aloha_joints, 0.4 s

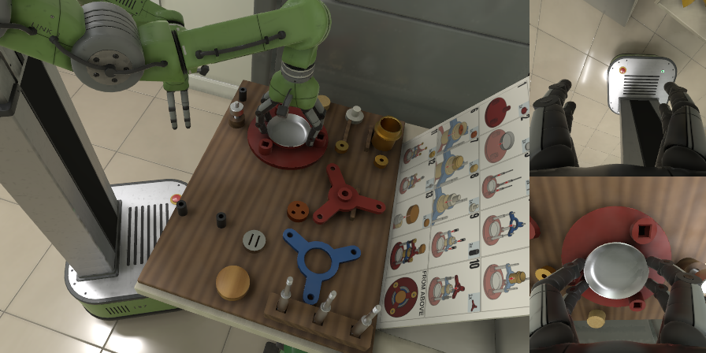R joints -8 -26 65 57 140 118 -4, 445 -144 901, 0 0 -100, -89 45 0, 85, tips 19 -53 147, 18 48 147, -18 49 146, -18 -53 146. L joints -16 -35 12 87 159 76 -95, 208 161 696, 0 0 -100, 0 -100 0, 126, tips 18 74 147, 18 -74 147, -18 -74 147, -18 74 147. Torso joints 831. Base. Camera 265 -697 1526, 14 57 -81, 98 -16 6
[-0.281, -0.611, 0.214, 1.526, 2.767, 1.334, -1.665, 1.00, 0.018, 0.074, 0.147, 0.018, -0.074, 0.147, -0.018, -0.074, 0.147, -0.018, 0.074, 0.147, -0.148, -0.448, 1.132, 0.988, 2.443, 2.060, -0.075, 0.67, 0.019, -0.053, 0.147, 0.018, 0.048, 0.147, -0.018, 0.049, 0.146, -0.018, -0.053, 0.146, 0.831, 0.000, 0.000, 0.000]

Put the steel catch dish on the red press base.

[-0.281, -0.611, 0.214, 1.526, 2.767, 1.334, -1.665, 1.00, 0.018, 0.074, 0.147, 0.018, -0.074, 0.147, -0.018, -0.074, 0.147, -0.018, 0.074, 0.147, -0.147, -0.465, 1.179, 0.996, 2.411, 2.117, -0.108, 0.77, 0.019, -0.057, 0.147, 0.018, 0.056, 0.147, -0.018, 0.056, 0.146, -0.018, -0.058, 0.146, 0.831, 0.000, 0.000, 0.000]
